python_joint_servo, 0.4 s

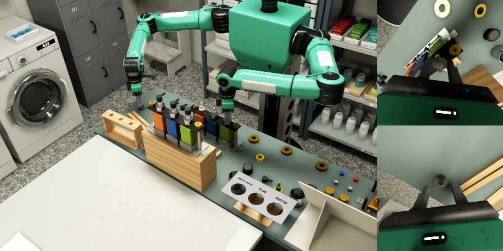R joints 79 64 -84 100 -96 87 -102, 577 -400 50, 0 0 -100, 68 74 0, 52. L joints 98 33 -95 109 -84 88 -157, 532 101 143, 0 0 -100, 79 61 0, 35. Torso joints 619. Base. Camera 1535 810 1162, -56 -52 -65, -64 77 -7
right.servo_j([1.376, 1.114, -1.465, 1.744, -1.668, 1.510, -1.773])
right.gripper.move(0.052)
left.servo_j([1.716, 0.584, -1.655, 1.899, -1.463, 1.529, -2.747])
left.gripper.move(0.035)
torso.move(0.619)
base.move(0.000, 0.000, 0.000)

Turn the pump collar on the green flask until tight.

left.servo_j([1.715, 0.587, -1.655, 1.900, -1.461, 1.523, -2.596])
left.gripper.move(0.050)
